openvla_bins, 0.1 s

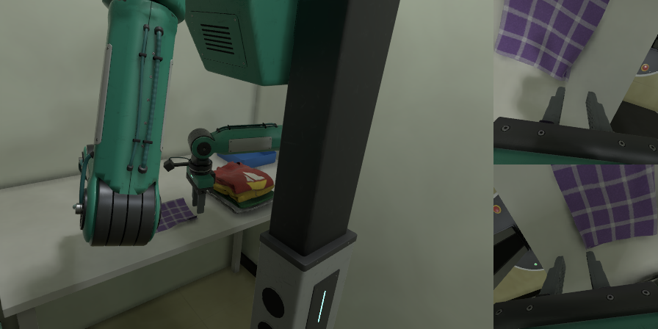R -150 127 1063, -11 90 43, -45 -43 79, 32. L -365 169 921, -9 88 46, 72 38 -59, 32. Base. Camera 603, 9 -92 -38

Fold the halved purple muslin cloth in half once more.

128 126 128 128 131 129 75 127 126 128 128 124 126 75 128 128 128
